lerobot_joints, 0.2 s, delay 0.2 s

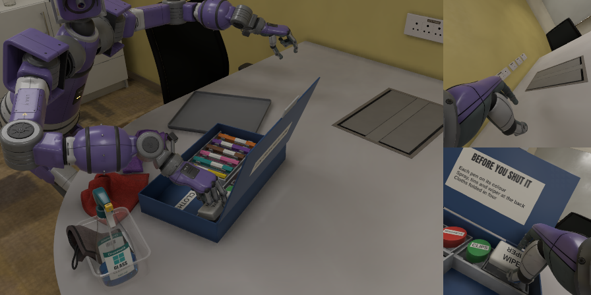R joints 102 67 -81 100 38 -43 69, 633 -317 74, 28 12 -95, 95 -20 25, 29, tips 16 17 124, 15 77 125, 6 45 63, -10 43 56. L joints 103 72 -68 87 45 -41 46, 661 474 168, 39 11 -92, -89 -24 -40, 27, tips 15 -18 125, 15 -76 126, 6 -44 74, -10 -40 66. Torso joints 317. Base. Camera 966 -1146 847, -28 78 -56, 95 32 -4
{"right_j1.pos": 102.3, "right_j2.pos": 66.7, "right_j3.pos": -80.9, "right_j4.pos": 100.2, "right_j5.pos": 37.7, "right_j6.pos": -42.7, "right_j7.pos": 69.4, "right_grip.pos": 30, "right_thumb_x.pos": 16.0, "right_thumb_y.pos": 17.2, "right_thumb_z.pos": 124.4, "right_index_x.pos": 14.7, "right_index_y.pos": 76.8, "right_index_z.pos": 125.5, "right_middle_x.pos": 6.3, "right_middle_y.pos": 44.7, "right_middle_z.pos": 62.9, "right_ring_x.pos": -10.0, "right_ring_y.pos": 43.2, "right_ring_z.pos": 56.1, "left_j1.pos": 103.1, "left_j2.pos": 72.0, "left_j3.pos": -68.1, "left_j4.pos": 86.6, "left_j5.pos": 44.9, "left_j6.pos": -41.5, "left_j7.pos": 45.6, "left_grip.pos": 29, "left_thumb_x.pos": 14.6, "left_thumb_y.pos": -17.5, "left_thumb_z.pos": 124.9, "left_index_x.pos": 14.6, "left_index_y.pos": -76.2, "left_index_z.pos": 125.7, "left_middle_x.pos": 6.5, "left_middle_y.pos": -43.7, "left_middle_z.pos": 74.1, "left_ring_x.pos": -9.9, "left_ring_y.pos": -40.3, "left_ring_z.pos": 65.6, "t1.pos": 316.8, "forward.pos": 0.0, "left.pos": 0.0, "turn_left.pos": 0.0}

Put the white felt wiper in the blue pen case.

{"right_j1.pos": 101.1, "right_j2.pos": 66.3, "right_j3.pos": -80.9, "right_j4.pos": 99.6, "right_j5.pos": 36.3, "right_j6.pos": -41.9, "right_j7.pos": 70.3, "right_grip.pos": 14, "right_thumb_x.pos": 17.1, "right_thumb_y.pos": 32.3, "right_thumb_z.pos": 121.6, "right_index_x.pos": 16.0, "right_index_y.pos": 62.1, "right_index_z.pos": 123.2, "right_middle_x.pos": 6.3, "right_middle_y.pos": 44.8, "right_middle_z.pos": 62.8, "right_ring_x.pos": -10.0, "right_ring_y.pos": 43.3, "right_ring_z.pos": 56.1, "left_j1.pos": 103.1, "left_j2.pos": 72.0, "left_j3.pos": -68.1, "left_j4.pos": 86.6, "left_j5.pos": 45.0, "left_j6.pos": -41.5, "left_j7.pos": 45.6, "left_grip.pos": 29, "left_thumb_x.pos": 14.6, "left_thumb_y.pos": -17.6, "left_thumb_z.pos": 124.9, "left_index_x.pos": 14.5, "left_index_y.pos": -76.0, "left_index_z.pos": 125.7, "left_middle_x.pos": 6.5, "left_middle_y.pos": -43.7, "left_middle_z.pos": 74.2, "left_ring_x.pos": -9.9, "left_ring_y.pos": -40.3, "left_ring_z.pos": 65.7, "t1.pos": 316.8, "forward.pos": 0.1, "left.pos": -0.1, "turn_left.pos": 0.0}
